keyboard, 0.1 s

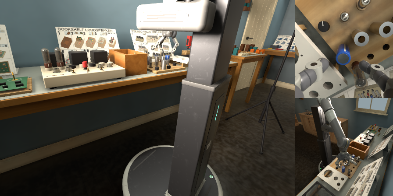R 171 147 1290, 0 100 0, -100 0 7, 58, tips 0 -42 176, 30 124 157, 0 40 178, -30 124 157. Base. Camera 1086, 1 41 91, 100 -4 0

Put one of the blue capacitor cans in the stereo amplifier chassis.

> f6 x9 thumb 0 2 0 middle 0 -2 0
